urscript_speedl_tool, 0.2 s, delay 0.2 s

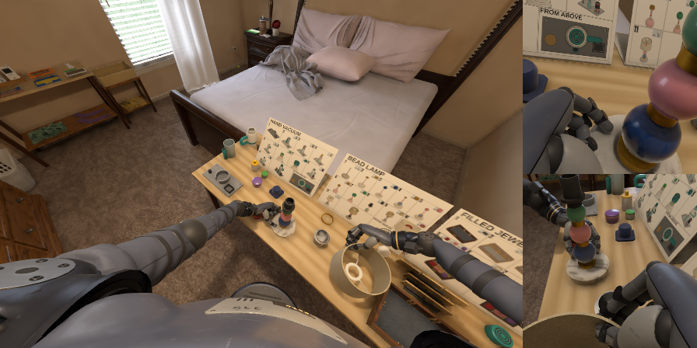R 335 684 190, -58 77 -27, -43 0 90, 0, tips 16 40 124, 22 51 125, 4 51 124, -13 47 121, -27 49 109. L 83 817 350, 65 63 -44, -56 1 -83, 34, tips 17 -12 124, 16 -79 125, 6 -43 73, -10 -41 65, -21 -40 58. Base. Camera 856, 0 79 61, 100 0 0

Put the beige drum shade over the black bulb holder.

speedl(in_tool([0.120, 0.083, -0.114, -0.07, 0.00, 0.10]), a=5) # right
rq_move(255) # right
set_thumb([0.000, 0.000, 0.000]) # right
set_index([0.000, 0.000, 0.000]) # right
set_middle([0.000, 0.000, 0.000]) # right
set_ring([0.000, 0.000, 0.000]) # right
set_little([0.000, 0.000, 0.000]) # right
speedl(in_tool([0.000, 0.000, 0.000, 0.00, 0.00, 0.00]), a=5) # left
rq_move(155) # left
set_thumb([0.000, 0.000, 0.000]) # left
set_index([0.000, 0.000, 0.000]) # left
set_middle([0.000, 0.000, 0.000]) # left
set_ring([0.000, 0.000, 0.000]) # left
set_little([0.000, 0.000, 0.000]) # left
set_base([0.000, 0.000, 0.00])
